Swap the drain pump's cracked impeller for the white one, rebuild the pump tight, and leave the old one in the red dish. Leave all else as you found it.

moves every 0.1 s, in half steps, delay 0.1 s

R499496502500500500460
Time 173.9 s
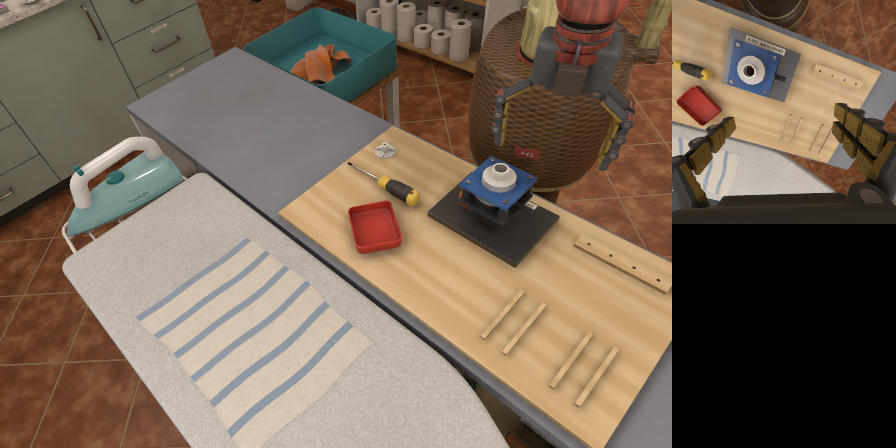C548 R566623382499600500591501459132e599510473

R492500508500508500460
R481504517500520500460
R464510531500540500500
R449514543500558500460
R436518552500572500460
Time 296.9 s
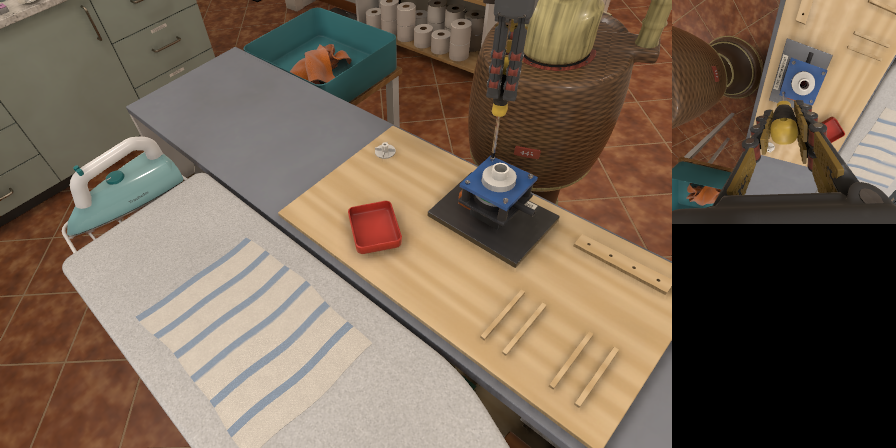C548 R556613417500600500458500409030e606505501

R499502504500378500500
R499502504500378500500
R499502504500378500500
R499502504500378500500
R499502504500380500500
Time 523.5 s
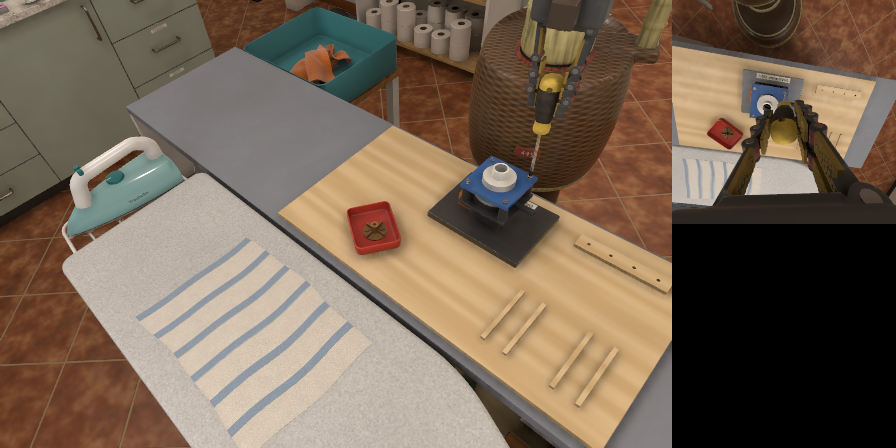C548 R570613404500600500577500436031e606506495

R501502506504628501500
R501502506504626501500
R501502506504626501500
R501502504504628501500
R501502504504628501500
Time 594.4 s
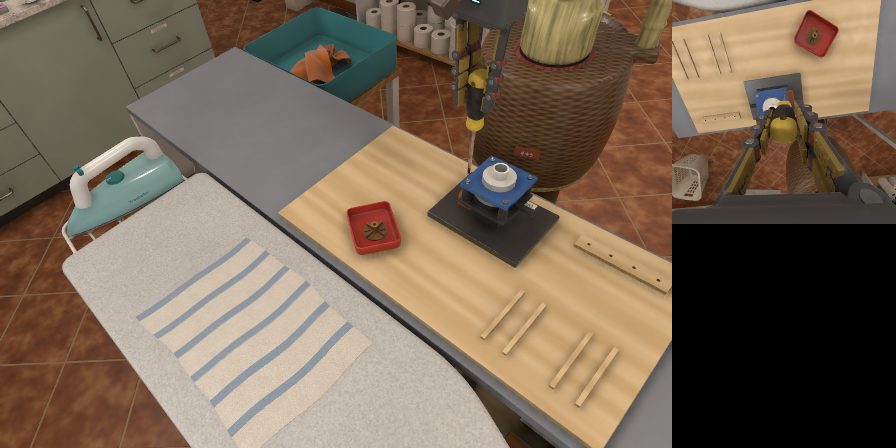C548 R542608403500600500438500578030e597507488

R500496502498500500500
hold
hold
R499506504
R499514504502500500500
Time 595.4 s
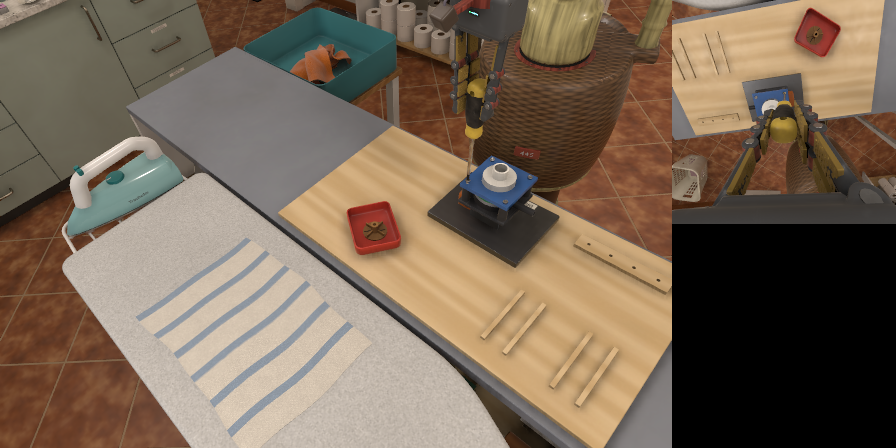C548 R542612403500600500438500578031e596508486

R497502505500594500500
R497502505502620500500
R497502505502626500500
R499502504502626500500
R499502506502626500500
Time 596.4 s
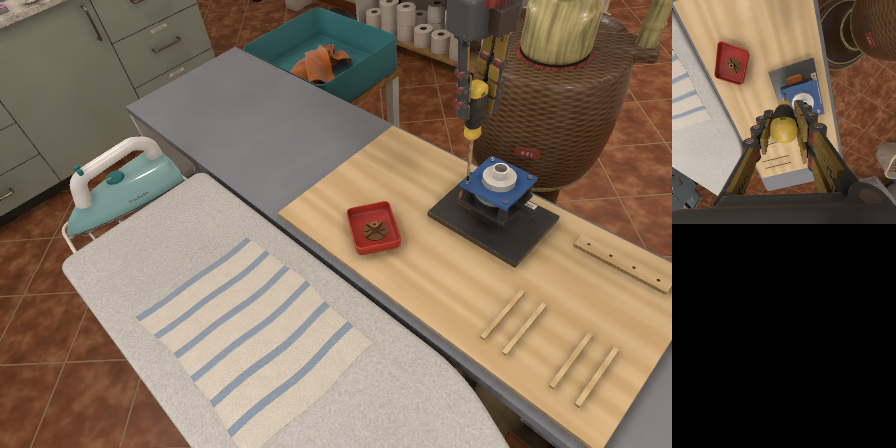C548 R542613404500600499586500550031e596508487

hold
hold
hold
R499502506500548500500
R501502506500596500500
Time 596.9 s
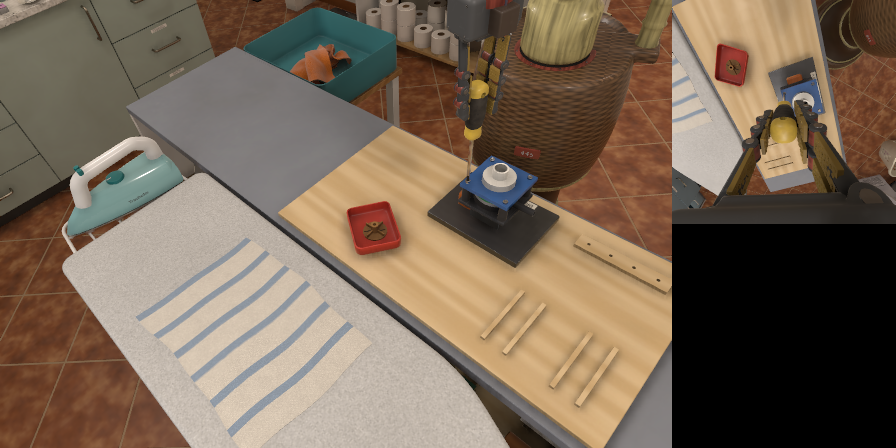C548 R542613404500600500588500548031e596508487

R504502507500624500500
R503502505502626501500
R503502503502626500500
R503502503502626500500
R503502503502628500500
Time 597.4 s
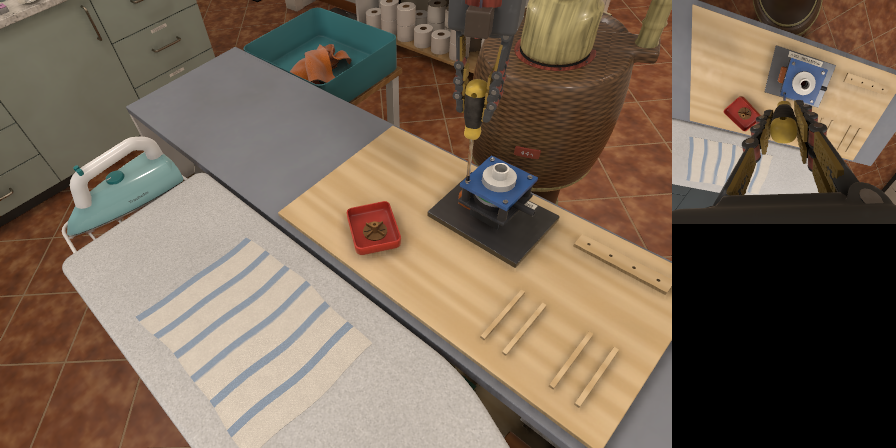C548 R542613404500600500584500446031e596508487

R503502503500628500500
R503502503502628500500
R502502501502626500500
R502502501502626500500
R502502501502626500500
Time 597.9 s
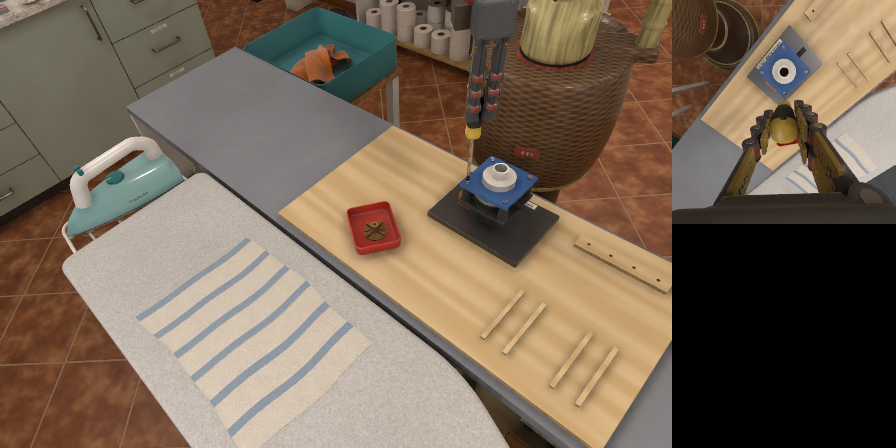C548 R543613404500600499491499400031e597508487

R502502501502628500500
R500502502502628500500
R500502500502626500500
R498502500502626500500
R498502500502628500500
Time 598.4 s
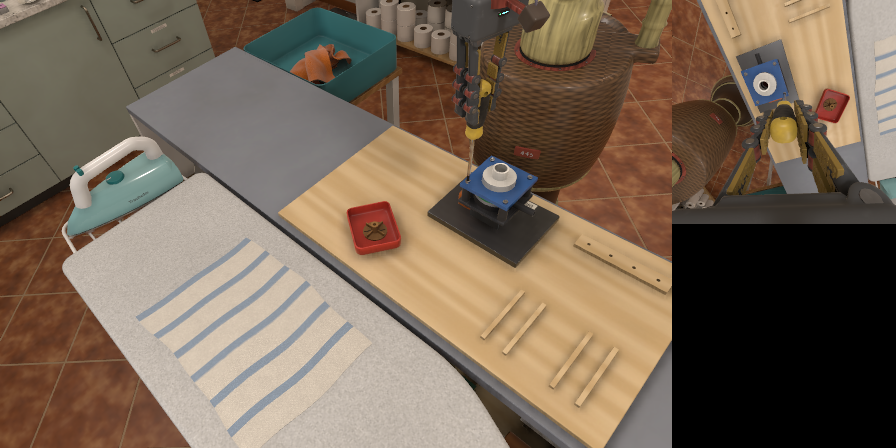C548 R543613403500600499408500462031e597508487

R499500502502620500500
R499496504500578500500
R501492504500526500500
R501490504500458500500
R503492503500408500500
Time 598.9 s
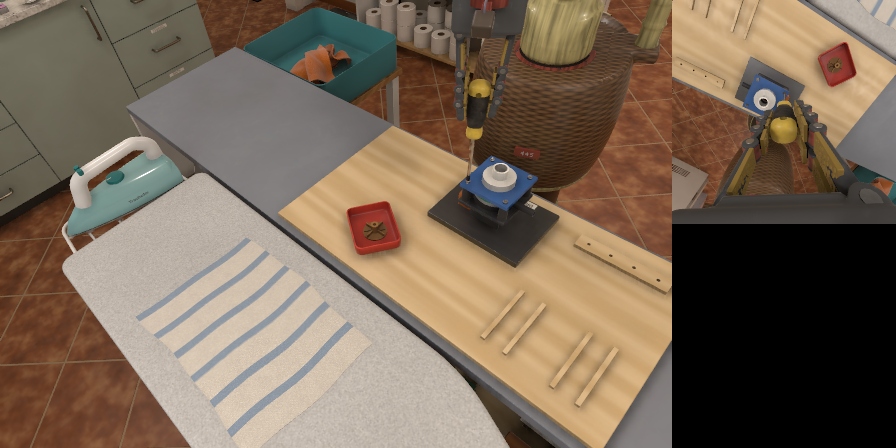C548 R543612403500600499403500524031e596508487

R503496505500380500500
R503498505500376500500
R501496506500374500500
R499496506498374500500
R499496506498374500500
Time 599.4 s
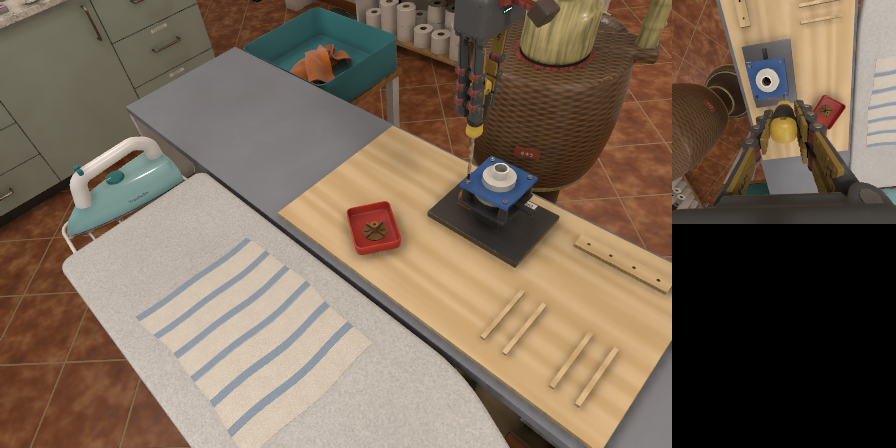C548 R543612404500600500429500429030e597508487

R499496506500374500500
R499496506500374500500
R497496505500374500500
R497498505500374500500
R497496503500374500500
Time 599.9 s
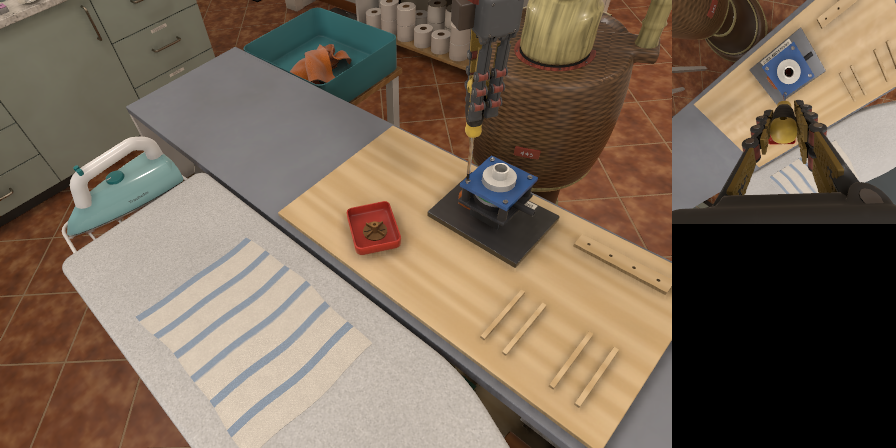C548 R543612404500600500530500405030e597508488

R497496503500374500500
R497496503498374500500
R497498503498374500500
R498498500500374500500
R498496500500374500500
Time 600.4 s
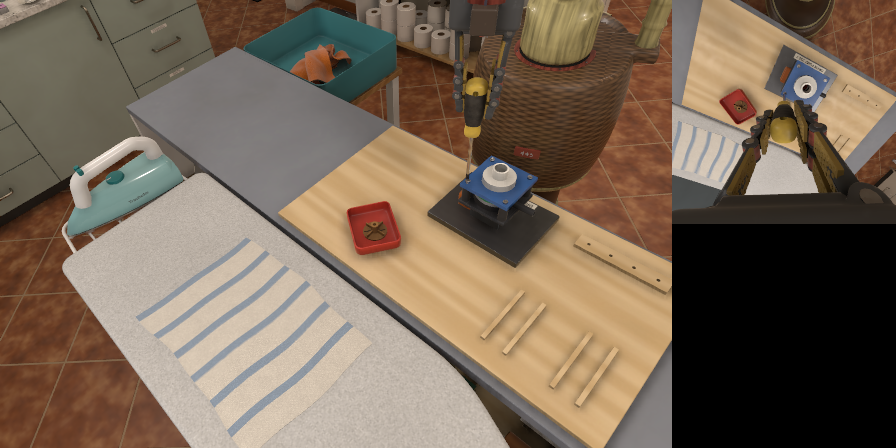C548 R542612405500600500598500482030e597508488

R498496499500374500500
R498496499498374500500
R500498500498374500500
R502498500498374500500
R502498500500382500500
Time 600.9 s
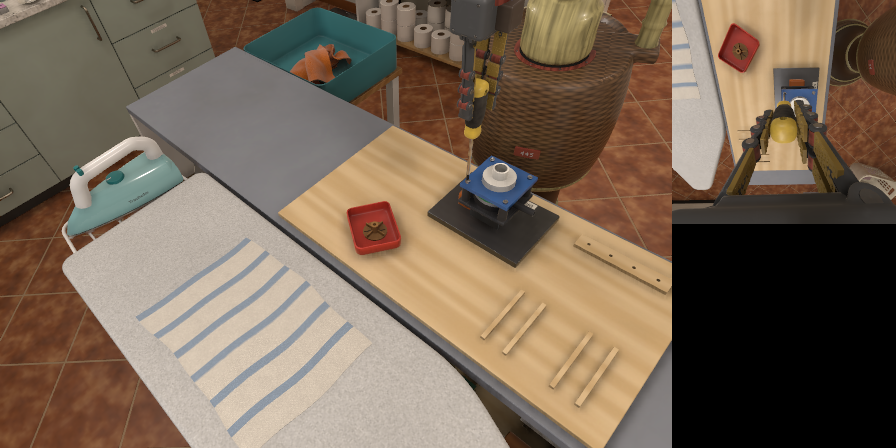C548 R542612404500600500569500572030e596508487

R500502500500422500500
R500506502
hold
hold
R499502504500548500500
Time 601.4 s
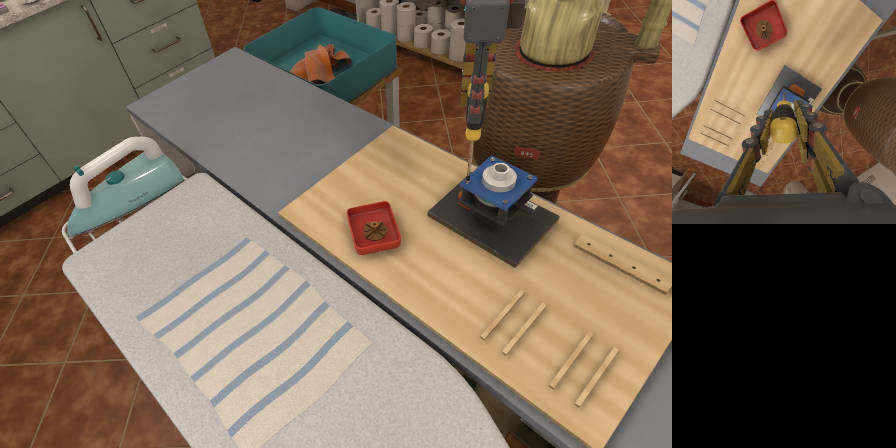C548 R542613403500600500520500598031e596508487

R499502506500596500500
R499502506500626500500
R499502506502628500500
R499502506502628500500
R501502506502628500500
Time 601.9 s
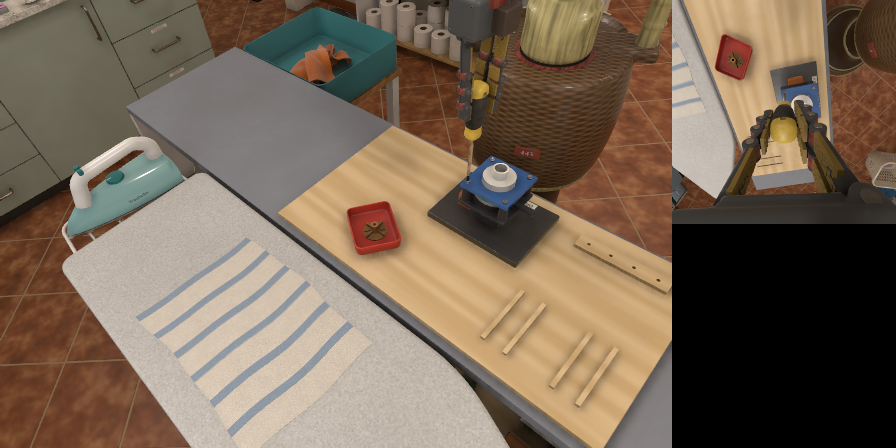C548 R542613404500600500587500550031e596508487

R502502508500628500500
R504502507500628502500
R503502505502628500500
R503502503502628500500
R503502503502628500500
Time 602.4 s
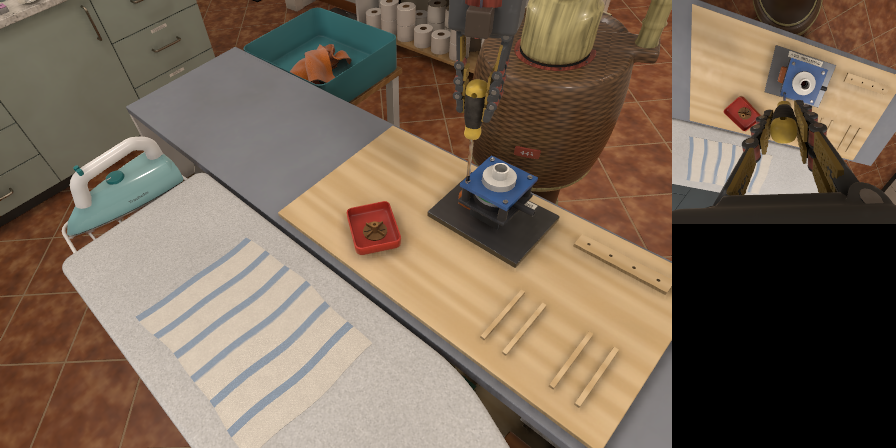C548 R542613404500600499584500446031e596508488

R503502503502628500500
R503502503500628500500
R503502503500628500500
R502502501502628500500
R502502500502628500500
